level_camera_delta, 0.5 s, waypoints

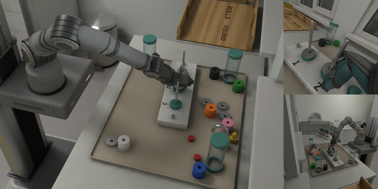R 146 916 980, 1 91 41, 100 0 -2, 24, tips 13 14 91, 13 64 92, 5 37 54. Base. Camera 969, 0 70 71, 100 0 0

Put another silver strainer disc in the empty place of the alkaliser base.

R499505499500500500508t498494500i499505500m500499505 B501499500
